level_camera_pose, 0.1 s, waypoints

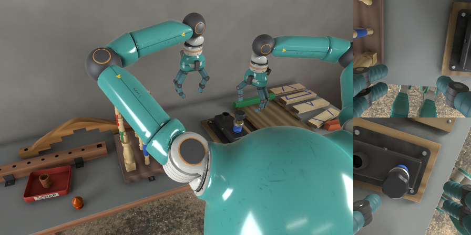R 291 524 778, 0 100 0, 65 0 -76, 70, tips 0 -44 145, 12 43 146, -12 43 147. L 55 449 746, 1 100 1, 93 -1 37, 54, tips 0 36 145, 12 -35 146, -12 -35 147. Base. Camera 742, 0 61 79, 100 0 0
R573631445500600500565500424070t500500500i500500500m500500500 L514612437501600501593499537054t500500500i500500500m500500500 B500500500

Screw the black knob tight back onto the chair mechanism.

R578627441500600500565500424071 L513612436500600501593499536055t500501500 B499500500
